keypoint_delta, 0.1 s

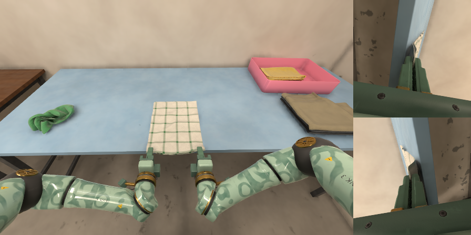R 95 523 330, -1 21 98, 1 98 -21, 3. L -108 529 331, -3 21 98, 2 -98 21, 3. Base. Head 0 45. Camera 546, 0 71 71, 100 0 0

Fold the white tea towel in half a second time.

R501459512500529494500520493 L500459512500529494500520493 B500500500
